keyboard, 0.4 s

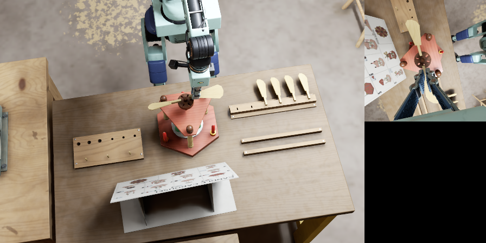R -15 1474 804, -8 100 -1, -14 0 99, 7. Base. Camera 1747, -4 90 43, 100 4 0

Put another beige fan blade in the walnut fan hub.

> f4 j1 x7
